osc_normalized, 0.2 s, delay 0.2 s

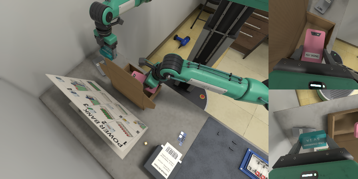R 341 -466 148, 10 -2 -99, 15 99 0, 84. L 380 -218 117, 3 -47 -88, -100 -6 0, 72. Base. Camera 678 -79 697, -36 -25 -90, -52 85 -3

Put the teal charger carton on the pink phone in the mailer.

[0.000, 0.000, 0.000, 0.000, 0.000, 0.000, -0.46, 0.008, -0.052, -0.006, 0.010, 0.003, -0.069, -0.23, 0.000, 0.000, 0.000]
